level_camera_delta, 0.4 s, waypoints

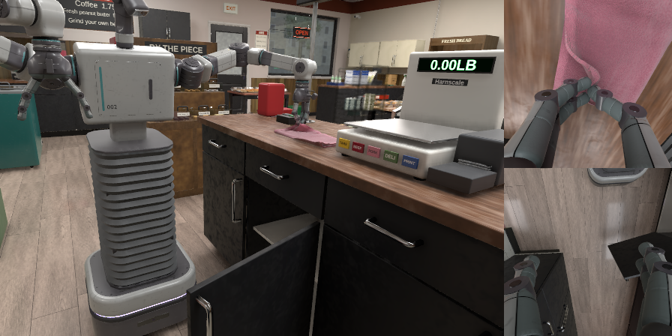R -500 126 837, 0 100 0, 87 0 50, 126, tips 0 -75 146, 12 74 147, -12 74 147. L 226 225 1483, 0 100 0, -76 0 -65, 0, tips 0 8 146, 12 -4 147, -12 -4 147. Camera 1185, 1 30 96, 100 -3 0

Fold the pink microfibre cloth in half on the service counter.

R500500500500500500500 L498503451500466500501t500467477i500528483m500527484
